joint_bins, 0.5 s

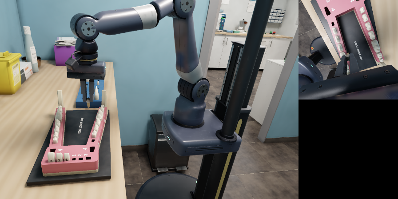R joints -20 29 71 0 80 116, 508 158 156, 0 -1 -100, 99 -10 0, 11. Torso joints 500. Base. Camera 457 803 453, -22 -88 -42, -98 20 8

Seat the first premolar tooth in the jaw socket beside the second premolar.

90 147 118 129 119 173 0 128 128 128 128
